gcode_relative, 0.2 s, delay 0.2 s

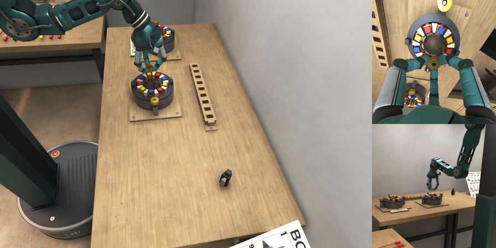R 492 -38 139, 0 0 -100, -91 40 0, 22, tips 0 -19 151, 17 10 152, -17 10 152. Base. Camera 397 -707 665, 22 58 -78, 96 -29 5

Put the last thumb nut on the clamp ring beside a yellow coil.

G91 G1 X0.1 Y-0.5 Z-0.1 A0.2 B0.1 C-0.2 S7.3
M100 (base) -0.1 0.0 -0.1
